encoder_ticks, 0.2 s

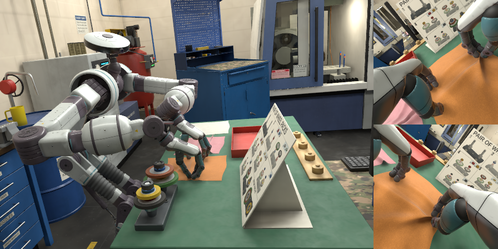R joints -18 72 46 117 70 -55 13, 562 -580 19, 1 0 -100, 100 4 1, 0, tips 22 51 151, 30 71 153, 6 69 153. L joints 111 -10 -93 94 44 -88 88, 576 -395 20, 0 0 -100, -96 28 0, 46, tips 21 -25 153, 30 -91 155, 6 -91 154. Torso joints 387. Base. Camera 668 -1687 546, -9 96 -28, 99 6 -11
1847,2870,2576,3378,2842,1418,2200,0,22,51,151,30,71,153,6,69,153,3315,1938,995,3113,2543,1046,3050,46,21,-25,153,30,-91,155,6,-91,154,387,0,0,2048

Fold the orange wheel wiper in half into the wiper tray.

1845,2872,2572,3376,2843,1419,2199,0,22,57,149,30,65,152,6,68,153,3313,1937,993,3111,2543,1048,3049,18,23,-45,150,30,-79,152,6,-85,153,387,0,0,2048
